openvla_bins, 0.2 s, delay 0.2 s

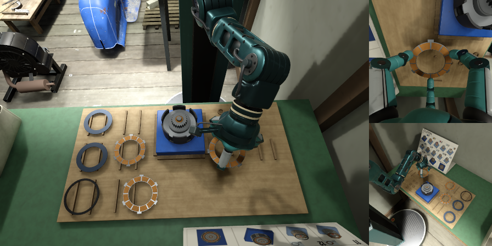R 115 66 536, 2 46 89, 43 -80 41, 87, tips 0 -50 152, 46 26 153, -46 26 152. Base. Camera 1450, -1 -46 -89

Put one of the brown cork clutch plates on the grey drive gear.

98 106 129 127 130 129 125 128 128 128 128 128 128 128 128 128 128 128 128
